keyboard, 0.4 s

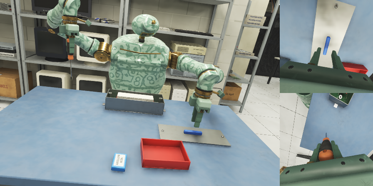R -317 189 951, 0 100 -1, 60 -1 -80, 31. L 288 393 734, -1 100 0, 0 0 -100, 36. Base. Camera 463, 4 36 93, 99 -12 0

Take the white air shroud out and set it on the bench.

R> x31 L> a50 r43 w42 z36
